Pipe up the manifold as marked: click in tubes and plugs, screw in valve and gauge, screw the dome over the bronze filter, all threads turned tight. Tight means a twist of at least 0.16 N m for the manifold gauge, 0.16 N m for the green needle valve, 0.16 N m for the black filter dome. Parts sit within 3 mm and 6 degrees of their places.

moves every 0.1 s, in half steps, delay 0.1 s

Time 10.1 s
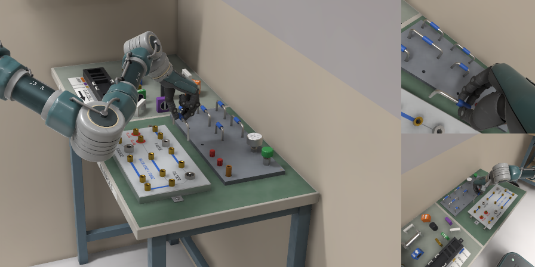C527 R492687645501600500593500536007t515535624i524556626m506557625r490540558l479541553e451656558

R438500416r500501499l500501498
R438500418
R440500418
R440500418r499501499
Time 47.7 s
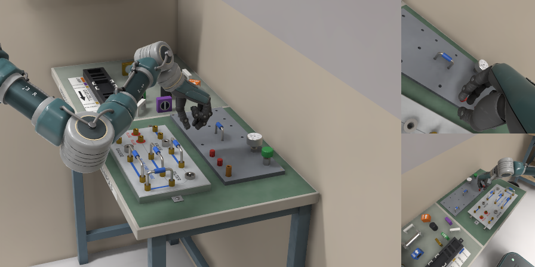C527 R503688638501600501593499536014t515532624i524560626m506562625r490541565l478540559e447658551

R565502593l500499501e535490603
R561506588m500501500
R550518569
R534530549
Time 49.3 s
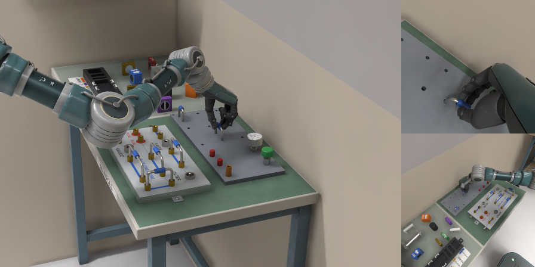C527 R520700661500600500593500536009t515534625i524557626m507558626r490541566l478539560e454660580

Rt501514495i499495498m499495497r500500497l501500497
Rt502517494i498493497m499493497
R496494501r500500497l501500497
R496472501i499492497r500500497l501501497
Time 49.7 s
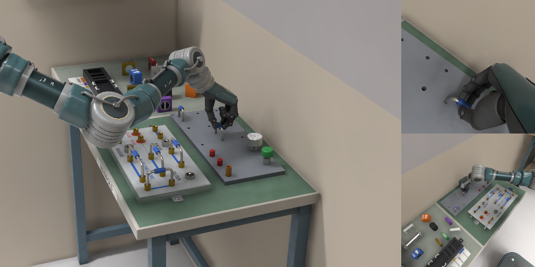C527 R520700661500600500593500536007t515536624i523558625m506558625r490540563l479539557e454660581

R490448501
R462440497r500500497l500500498
R432446497t501515495l500500498
R410462495r500501497l500500498e496502469
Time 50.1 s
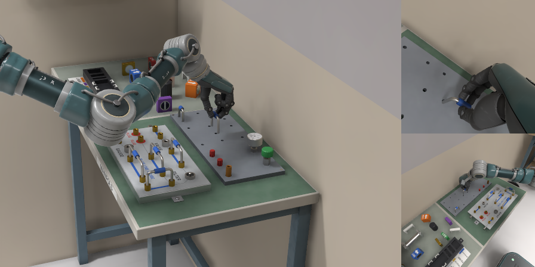C527 R515691660500600500593500536007t515536624i524558625m506558625r490540559l479539554e454658579

R400482495e492508469
R394496497l500501499e488516470
R396500497t502515495r499501499l500501499e486520480
R400502497e488518484
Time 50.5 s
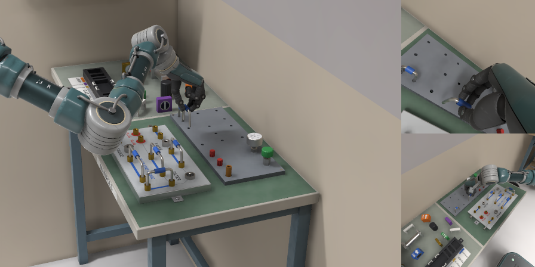C527 R495687659500600500593499536007t515536624i524557625m506558625r491541557l479540552e453660572

R410506497
R434514498r500501499l500501499
R462518499
R484514500
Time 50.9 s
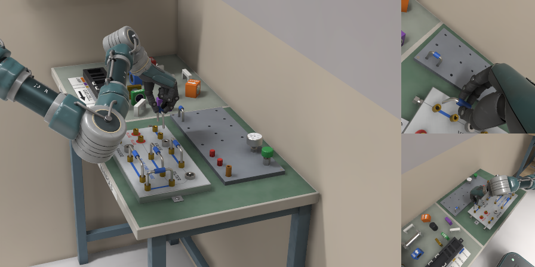C527 R479689659500600500593500536007t515536624i524557625m506558625r490542556l478541551e450663570

R494504501
hold
hold
R498500502498502502500
R500502502493504505500
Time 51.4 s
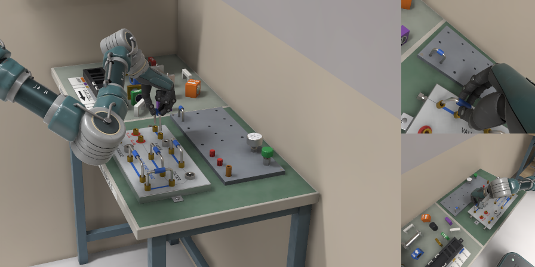C527 R478690659500600500593500536007t515536624i524557625m506558625r490543556l478542551e450665570

R500506502493504505500
R500508502
R498508502
R496508500
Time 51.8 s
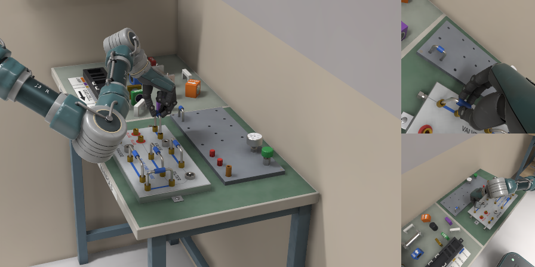C527 R478691659497600496594504534007t515536624i524557625m506558625r490543556l478542551e450664572

R496508500
R498508502
R498508502
R498508502
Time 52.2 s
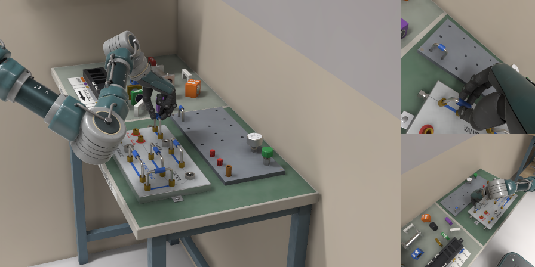C527 R478693659497600496594504534007t515536624i524557625m506558625r490543556l478542551e450665571

R498506500
hold
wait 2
Rt501508498i499496499m500496499
Rt501500500i500499500m500499500
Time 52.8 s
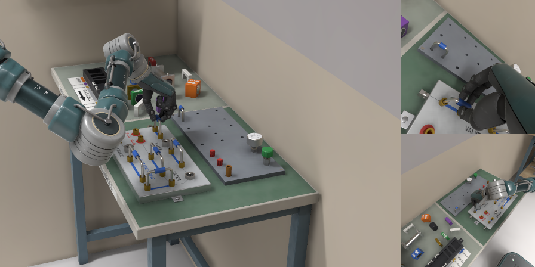C527 R478694659497600496594504534007t515536624i524557625m506558625r490543556l478542551e449666571

R498496502t500499500i500501500m500501500
R498494502t500499500i500502500m500502500
R496492501t500499500i500503500m500503500
R496492501502498498500t500498500i500503500m500503500
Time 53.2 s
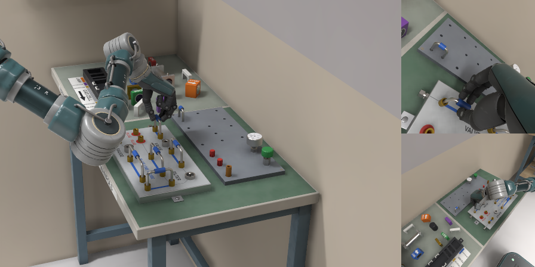C527 R478694659497600496594504534011t515533625i524559625m506559626r490543556l478542551e449666571

R496490501504498497500t500506500i499494500m500494500r500498510l501497509
R498490500505496495500t500506500i499494500m500494500
R498492500t500506500i499494500m500494500
Rt500505500i500494500m500494500
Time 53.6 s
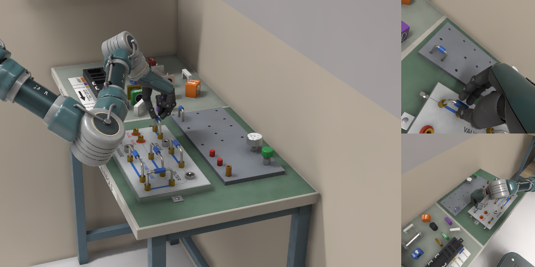C527 R478692659499600499593501536005t515537625i524556626m506557626r490540564l479539558e449665570

Rt500505500
Rt502520492i498488495m499489494r500500499l500501499
R496502501t502522491i497488495m499489494r500500497l500500498
R496508500t501513495i498494497m500493496l501500497
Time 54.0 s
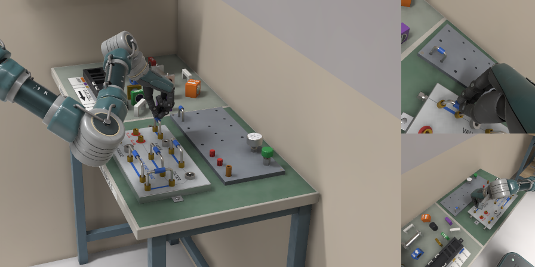C527 R478692659500600499593501536000t515543624i524550626m506551625r490541566l479539560e449665570

R496512500t501504499i498497499m500497499r500500497l501500497
R496516500r500500497
R494520501t500505498r500500499l500501499
R494524499500500502500
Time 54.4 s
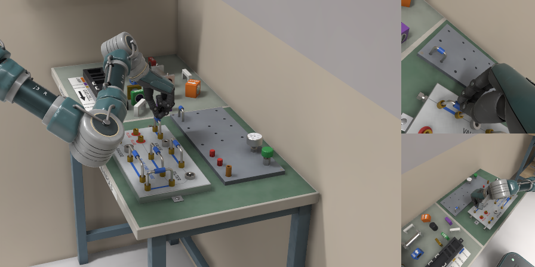C527 R478692659500600500593500536000t515544624i524551626m506550624r490541562l479539556e449666570

R494528499r500500501l500500501
R494532499
R494536499r500500501
R500500502500500500500
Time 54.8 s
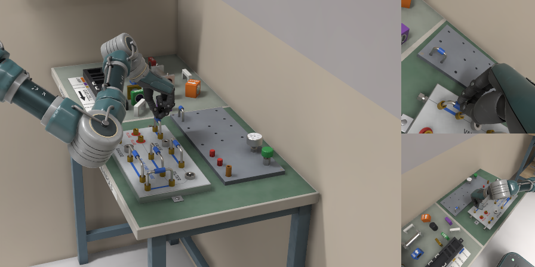C527 R478692659501600501593499536000t515543624i523551626m506550624r490541562l479539556e449666569

hold
hold
hold
hold
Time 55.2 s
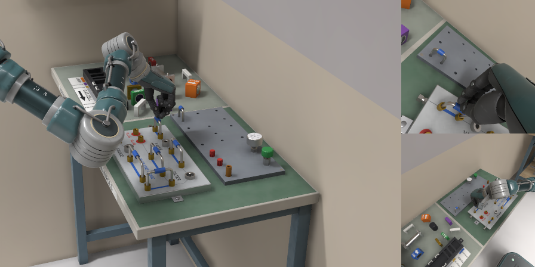C527 R479692659500600501593499536000t515543624i523551626m506550625r490541563l479539557e449666570

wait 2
Rt501503499i500498499m500498499r500500499
Rl500501499
Rr500501499
R498496500t500502499i499498499m500499499
R498486502t500496500i500504500m500506500r500500501l500499501
R498476502t500489500i501511500m500512500r500499503l500500502
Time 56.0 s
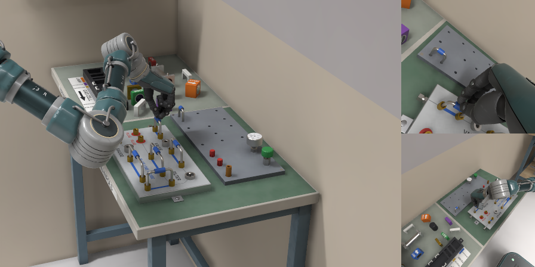C527 R479692659500600501593499536000t515543624i524551625m506550625r490541562l479540556e449666569

R496472501t500487501i502513501m501513501r500498503l500500502
R496478500i500509500r500500502l500500502
R498488500i499504500m500504500r500500502
Rt500498500
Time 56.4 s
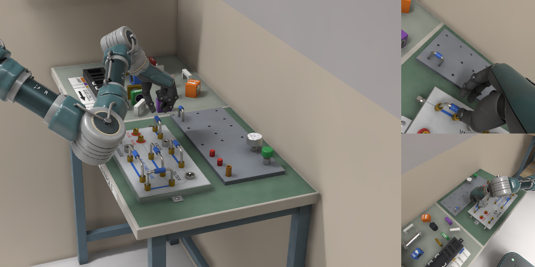C527 R478687659501600501593499536018t515531624i525563626m507564626r490540565l478540558e450665570

Rl501500501
hold
Rt500499500i500502500
Rt500491502i499511502m500494496
Rt500477502i497525502m499482479
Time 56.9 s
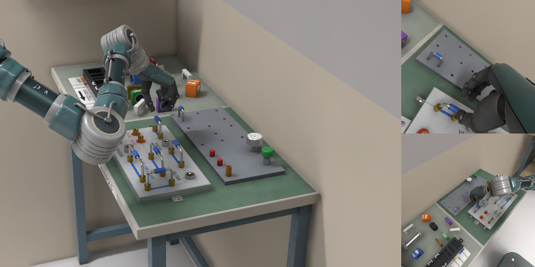C527 R479687659501600501593499536021t515529624i524565626m506565625r490540566l479540559e450664570

Rt500466500i494533499m499480462
Rt500469497i493528496m500488459
Rt500481496i497516496m501497477
Ri497506498m501500489
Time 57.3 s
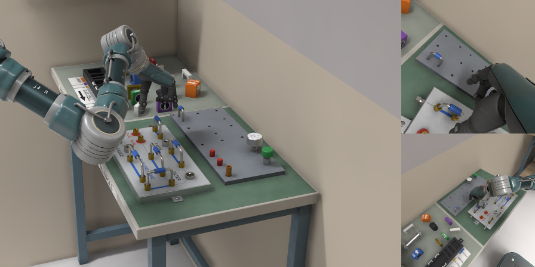C527 R479687659501600501593499536061t515496625i518600626m505543586r490540566l479540559e450664570

Rm501500495
hold
Rm500500499
R502494512t500510502i500495502
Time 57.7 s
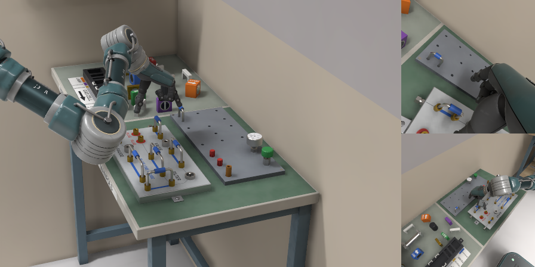C527 R479687659501600501593499536072t515488623i515606624m506543574r490540566l479540559e450664570

R514484534t500515502i500490502
R527482560t500515501i500489501
R538488583t500510500i500488500
R544498596498500500500t500509500i500489500
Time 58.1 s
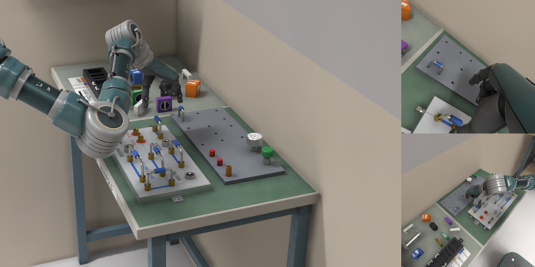C527 R482685665500600501593499536053t515502625i515596626m506543574r490540566l479540559e452663577

R546510599t500512500i500488500e508478594
R540528584500500500500t500511500i500488500
R526544554t500509500i500489500
R511544528t500508500i500488500
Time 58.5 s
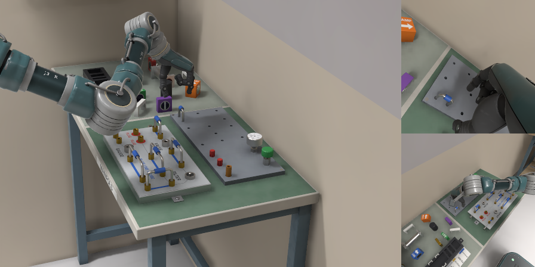C527 R491687685500600499593501536032t515515625i515580626m506543574r490540566l479540559e453659596

R503526510t500509500i500489500
Rt500505500i500494500
Rt500505500i500496500
Rt500504499i500495499
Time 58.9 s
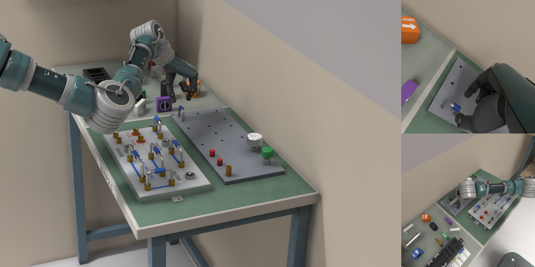C527 R493693688500600500593500536016t515524625i515567626m506543574r490540566l479540560e452661599

R496508500t500502500i500498500
R496524500t500503499i500497499
R496534501t500507498i500494498m500500498r500500498l500500499
R496532501t500504500i500496500m500501500r499500500l500499500
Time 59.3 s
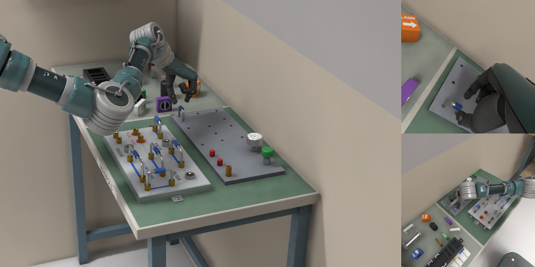C527 R493695688500600500593500536011t515528624i516564625m506543574r490540566l479540560e451662599

R496520501t500502501i500499501m500500501
Rt500501501i500499501m500500501r500500501
R498502500t500504500i500496500
Rt500505500i500495500
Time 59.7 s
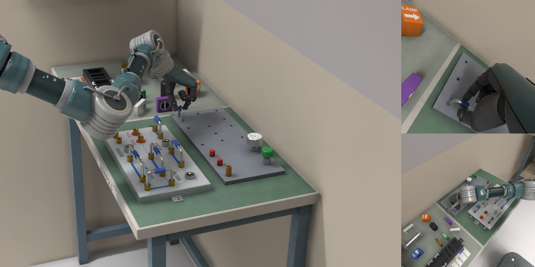C527 R493700688500600500593500536005t515532625i516561625m506544575r490540566l479539560e450664598

Rt500505500i501495500
Rt500504499i501496499r500500499
Rt501509497i502492497m500500497r500500498l500501498
R498500502t501513495i502488495r500500497l501500497
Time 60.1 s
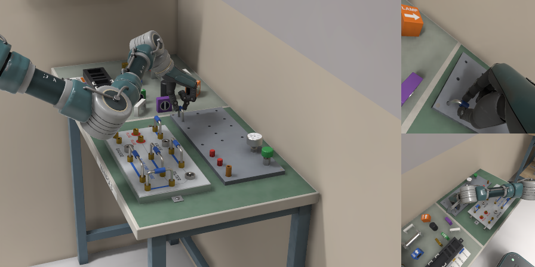C527 R493700688500600500593500536001t515535625i516558626m506544574r490540566l479539560e450664598

R498496502m500500497r500500497l501500497
R496474501t501513495i502487495m500500497r500500497l501500497
R494448499t501513496m500500497r500500497
R483426488m500500497r500500497l500500498e517470492
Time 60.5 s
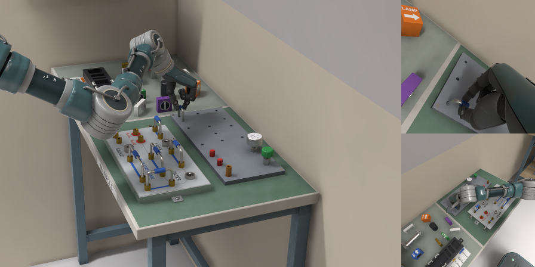C527 R493698688500600500593500536000t515536624i517557625m506544571r490540562l479539556e451664598

R469418474m500500497r500500497l500500498
R451432456
R435456441t502513496m500500497r500501498l500501498
R424480434
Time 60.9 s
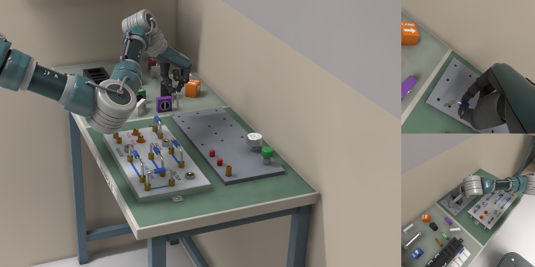C527 R487683683500600500593500536000t515536624i517557625m506544567r491539559l479539553e454659594

R420492432m500500497
R420500432m500501498r499501499l500501499e491516440
R422500430
R420502430
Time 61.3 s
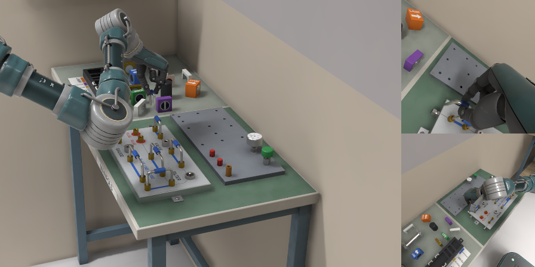C527 R472680669501600500593499536000t515536624i517557625m506544564r490541557l479540552e452663582

R420508432t503513496r500501499l500501499
R429520439
R440534448
R460542467r500502499
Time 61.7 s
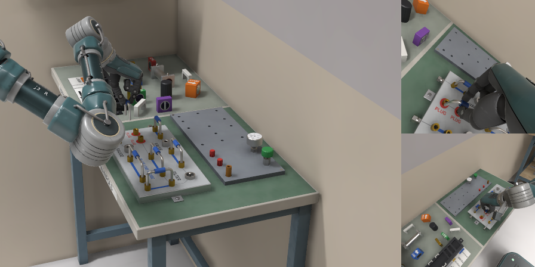C527 R456682654501600501593499536000t516536624i517557625m506545563r490542556l478542551e448667570

R480540485
R492524497
hold
R498500502
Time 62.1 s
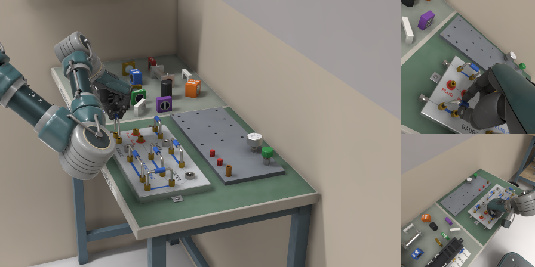C527 R451690649500600500593500536000t516536624i517557625m506545563r490543555l478542551e444671564

hold
hold
R498500502496502501500
R500502502e505492507
R498506504496502501500
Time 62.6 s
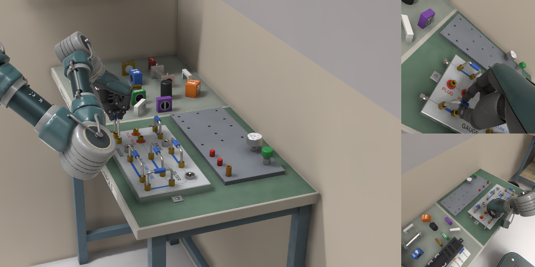C527 R451690650499600498594501535000t516536624i517557625m506545563r490543555l478542551e444671565

R498508500
R498510502
R498510500
R496510501
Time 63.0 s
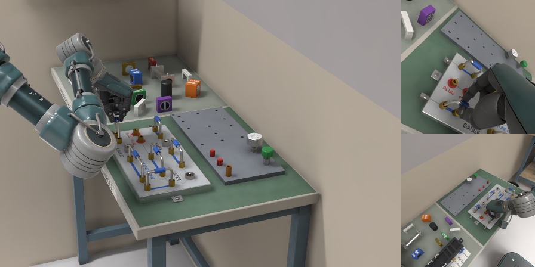C527 R452692650499600497594502535000t516536624i517557625m506545563r490543555l478542551e445670565

R498508502
R498508502
R498508500500500498500
hold
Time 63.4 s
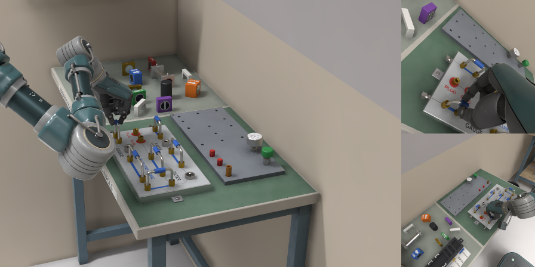C527 R451694650499600497594502535000t516536624i517557625m506545563r490543555l478542551e444671565

hold
hold
Rt501508498i500493498
R498498502t500501500i500499500
R498496502t500499500i500501500
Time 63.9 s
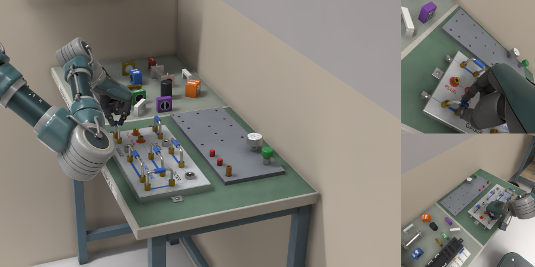C527 R451694649499600497594502535001t516535624i517557625m506545563r490543555l478542551e444671564

R498494502t500498500i500501500
R498494502t500498500i500502500
R496492501502498500500t500498500i500502500
R496490500t500506500i500494500m500499511r500497511l501497509
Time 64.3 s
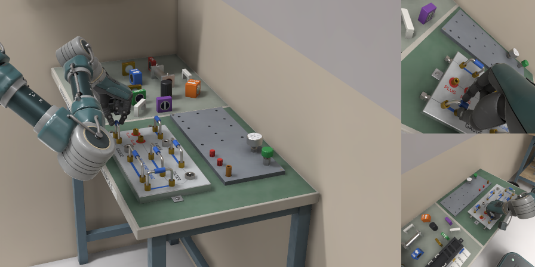C527 R452694650499600497594501535004t516533625i517559626m506545563r490543555l478542551e444671565

R496490500504498500500i500494500
R498492500t499507500i500493500
Rt499506499i500495499r500500502
Rt500506498i501493498
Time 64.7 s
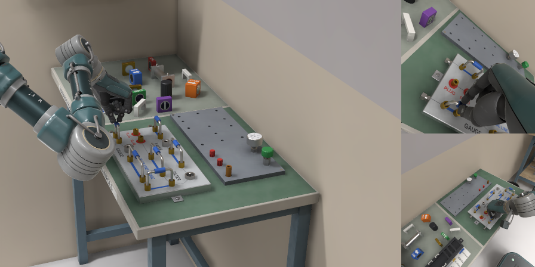C527 R451692650499600500593501536000t515539625i516555626m506544574r490540566l479539559e444671564

Rt501514495i502485495m500500498r500500498l500500498
R498502502t501508497i502492497m500500497r500500497l501500497
R498506502t501504499i501495498m500500497r500500497
R498510502t501503499i501499499m500500497r500500497l500500498
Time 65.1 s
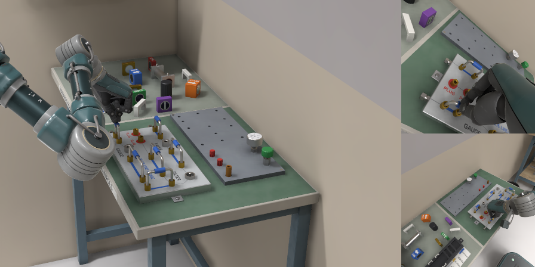C527 R451692650499600500593501536000t515541624i517551625m506544572r490540564l479539558e444671564

R498512500t500504499i500501500m500500499r500501499l500501499
R496514500t501511497i501494498m500500501r500500501l500501501
R496518500i501493498m500500501r500500501l500500501
R496522500t501512497i501493497
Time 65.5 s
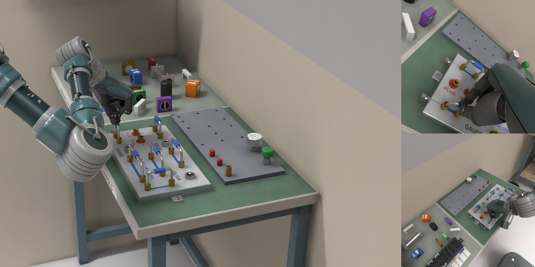C527 R452693650500600500593500536000t515539625i517549625m506544570r490541563l479540556e443671563

R496526500m500500499r500500499l500500499
R494532499t501512497
R494536499
R500500502500500500500
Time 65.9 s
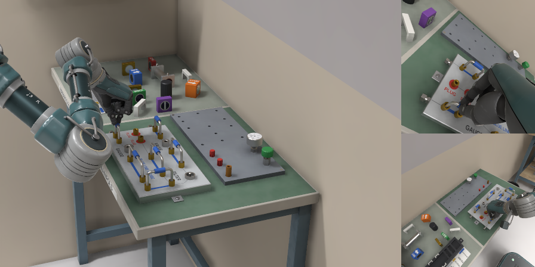C527 R452693650500600501593499536000t514539625i517550625m506544570r490540562l479540556e443671563

hold
hold
Rt502511496i501491497
Rt502512496i501490497m500500499r500501499
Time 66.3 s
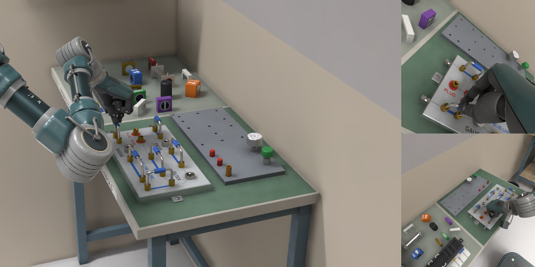C527 R452693650500600501593499536000t514541625i517551625m506544570r490540562l479540556e443671563

Rt502513496i502488496m500500498l500500499
R506498499t502510497i501491497m500500499
R521482495t502503498i500499499m500500502r500500501l500500501
R546474488t501493499i498510500m500500505r500500502l500500503
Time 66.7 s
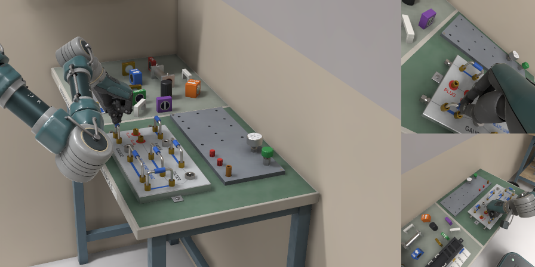C527 R452692650500600501593499536000t514541625i517550625m506544568r490541561l478540555e443671563

R575478479t501488499i498515500m500500505
R596488474498500500500r500500502
R604494473r499500502l500500502
R604498473e504468468
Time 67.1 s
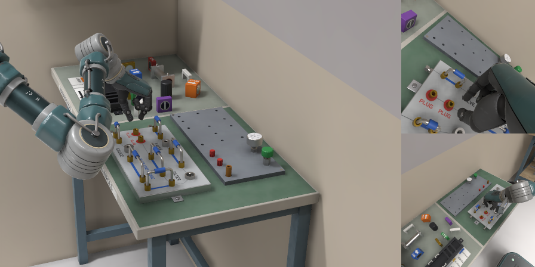C527 R467689646500600500593500536008t515531624i515563625m507544574r490541564l478540558e445666557

R604498473r500499501l501500501
R604498473r500499501
R604500473500500500500
R604506473
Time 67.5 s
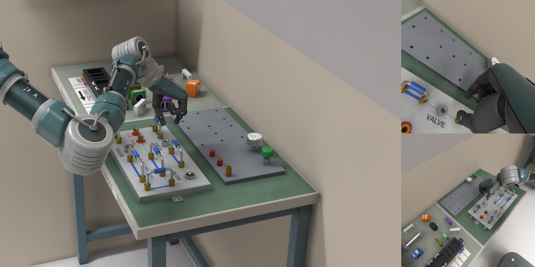C527 R489688640500600500593500536011t515528624i515565625m507544574r490540566l479540560e446660553

R600520472
R586532476
R554548487
R525548495
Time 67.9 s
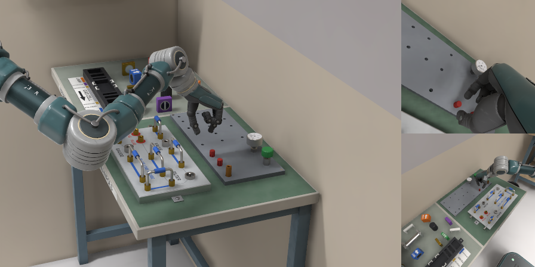C527 R511692634499600500593501536011t515528624i515565625m507544574r490540566l479540560e448658554

R504530499
R500508500
hold
hold
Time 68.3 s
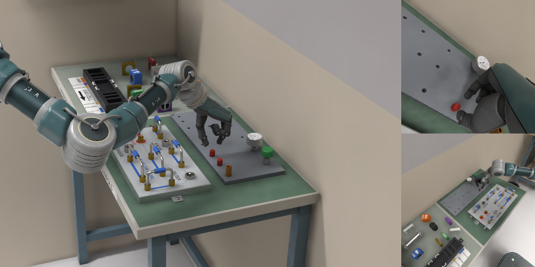C527 R515699633499600500593501536011t515528624i515565625m507544574r490540566l479540560e447660554

R496518501
R498536502t500502500i500497500
R498538502t500504500i500495500e496510501
R498526502e500504502
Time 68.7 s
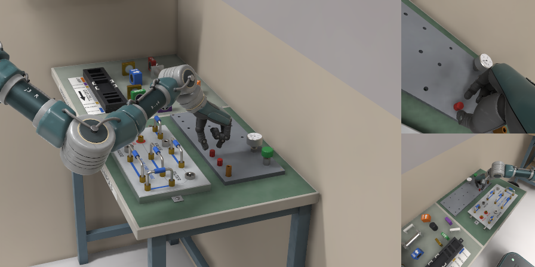C527 R514703633499600500593501536011t515529624i515565625m507544574r490540566l479540560e446662555

R496512501t500503500i501495500
Rt500503500i501495500
Rt500503500i501495500
R498500500t501506498i501493497
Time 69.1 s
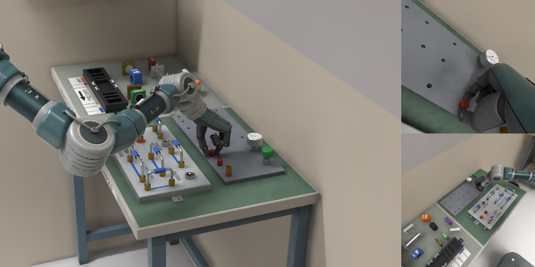C527 R514706633500600500593500536004t515532624i516559626m507544574r490540566l479540560e446663555

R498500500498500500500t502519493i503480491m500500497r500500498l500500498
Rt504532485i506469483r500500497
R498494502t504534483i507467481m500500497r500500497l501500497
R496472501t504534483i507466481m500500497r500500497
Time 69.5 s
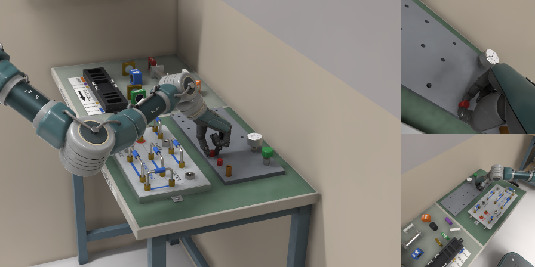C527 R515706633500600499593501536001t515535624i516557625m507544572r490540564l479540558e446663555

R494444503m500500497r500500497l501501498
R478424511m500500497r500500497l500500498
R459418521m500500497r500500497l500500498
R435436532
